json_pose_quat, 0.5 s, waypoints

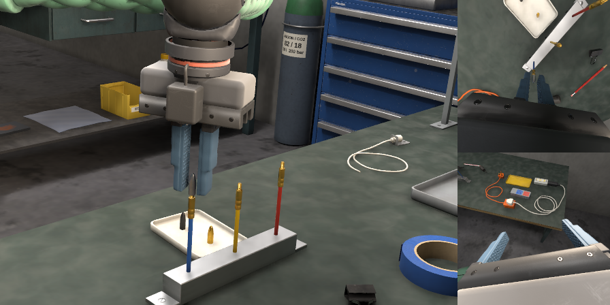R 869 -27 1157, 38 68 -63, 92 -31 22, 110. L 622 792 941, 0 -1 -100, 25 97 -1, 16. Camera 1296 868 1220, -94 -5 -34, -8 99 6
{"right": {"position": [0.869, -0.027, 1.157], "rotation": [0.162, -0.706, -0.563, -0.399], "gripper": 0.110}, "left": {"position": [0.622, 0.792, 0.941], "rotation": [0.000, -0.127, -0.992, 0.003], "gripper": 0.016}}

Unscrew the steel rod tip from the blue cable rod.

{"right": {"position": [0.869, -0.027, 1.156], "rotation": [0.162, -0.706, -0.562, -0.399]}, "left": {"position": [0.621, 0.793, 0.941], "rotation": [0.001, -0.627, -0.779, 0.001], "gripper": 0.015}}
